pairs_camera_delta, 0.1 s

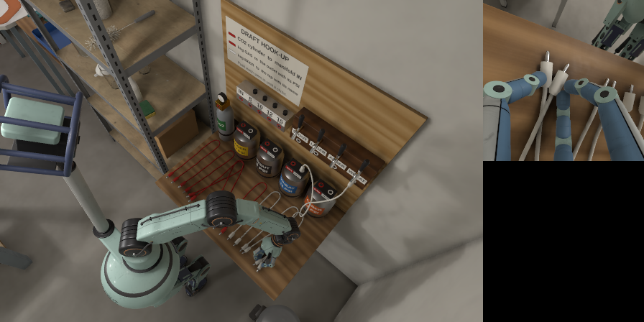R 81 442 1380, -46 66 59, -56 -73 38, 18, tips 0 -33 148, 9 5 146, -8 4 146. Base. Camera 1444, 0 -49 -87

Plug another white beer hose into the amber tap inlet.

position x=-7 y=+1 z=+10 rotation rx=+1.4 ry=-0.7 rz=+0.7 grip=-3 thumb thumb_x=+0 thumb_y=+6 thumb_z=-1 index index_x=+0 index_y=+0 index_z=+0 middle middle_x=-3 middle_y=-1 middle_z=-1 | base forward=+0 left=+0 turn_left=+0.0
